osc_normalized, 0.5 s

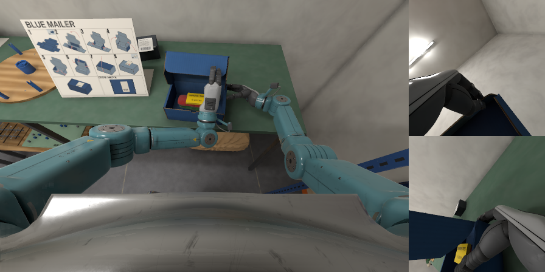R 582 -92 883, -9 99 10, 91 12 -39, 96, tips 16 -12 123, 21 106 124, 4 107 125. L 544 -41 1013, 99 -12 7, 6 -1 -100, 0, tips 15 -39 124, 21 -51 126, 5 -52 123. Base. Head 0 63. Camera 121 1 1368, 45 0 -89, 0 -100 0

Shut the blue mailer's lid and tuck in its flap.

[0.026, -0.008, 0.022, 0.049, 0.146, -0.025, -1.00, 0.000, 0.000, 0.000, 0.000, 0.000, 0.000, -0.007, -0.004, -0.002, -0.248, 0.032, -0.037, 0.002, 0.009, -0.017, 1.00, 0.000, 0.000, 0.000, 0.000, 0.000, 0.000, 0.000, 0.000, 0.000, 0.000, 0.000, 0.000, 0.000, 0.000]
